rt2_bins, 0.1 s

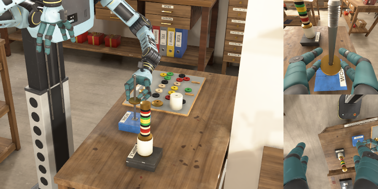R 343 -379 452, 0 0 -100, 0 100 0, 112, tips 19 -66 131, 19 66 131, -19 66 131, -19 -66 131. L 471 -81 145, 14 -86 -49, -99 -17 1, 36, tips 18 26 131, 19 -26 131, -19 -31 132, -19 31 132. Base. Camera 1265 -1345 953, -45 76 -47, 85 52 1

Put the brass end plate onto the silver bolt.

0 128 128 128 128 128 128 0 128 128 128 128 128 128 128 128 128 128 128 128 128 128 116 128 128 128 174 128 128 128 128 128 128 128 128 128 128 128 128 128 128 128
